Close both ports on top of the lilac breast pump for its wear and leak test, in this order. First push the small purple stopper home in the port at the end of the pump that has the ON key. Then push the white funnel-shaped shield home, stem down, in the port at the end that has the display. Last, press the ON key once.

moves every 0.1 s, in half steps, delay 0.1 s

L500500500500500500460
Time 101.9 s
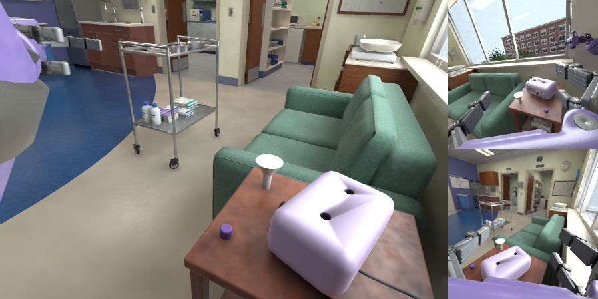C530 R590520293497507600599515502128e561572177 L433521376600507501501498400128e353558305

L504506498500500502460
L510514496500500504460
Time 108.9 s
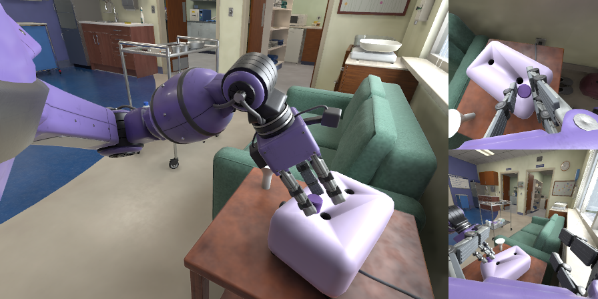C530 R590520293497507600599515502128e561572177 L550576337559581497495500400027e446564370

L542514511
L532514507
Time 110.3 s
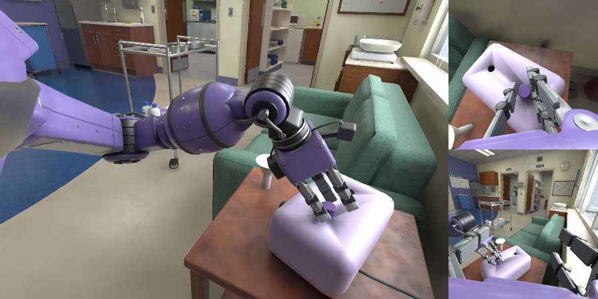C530 R590520293497507600599515502128e561572177 L557582339560580497496500400027e449567368

L500494500
hold
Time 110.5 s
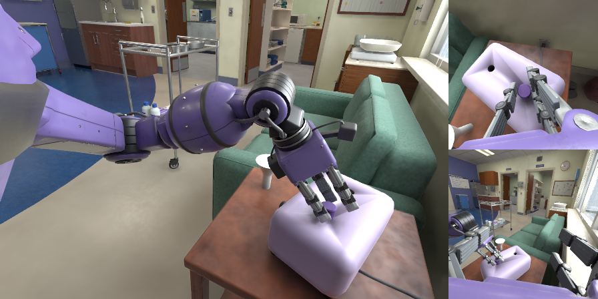C530 R590520293497507600599515502128e561572177 L557582339559581497496500400027e449567368

hold
L500492500500500500525
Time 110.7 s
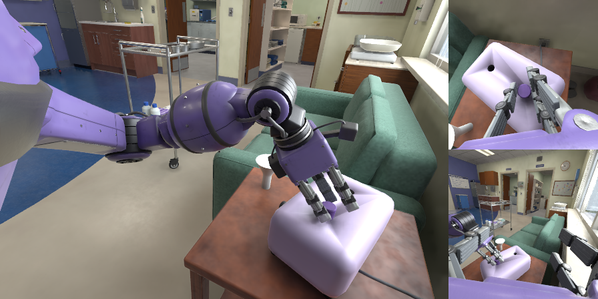C530 R590520293497507600599515502128e561572177 L557582339558581498496500400027e449567368

hold
hold
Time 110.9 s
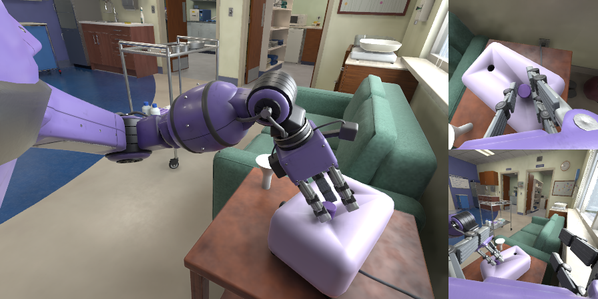C530 R590520293497507600599515502128e561572177 L557582339558581497496500400028e449567368

hold
L498502500
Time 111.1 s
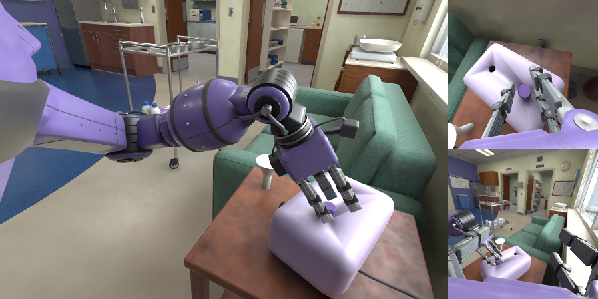C530 R590519293497507600599515502128e561572177 L557581339559581498496500400053e450566368

hold
L496498500500500500504
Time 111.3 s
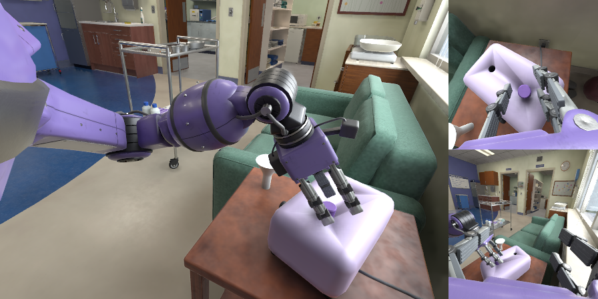C530 R590520293497507600599515502128e561572177 L557581339559581498496500400052e450566368

L494486500
L488474510
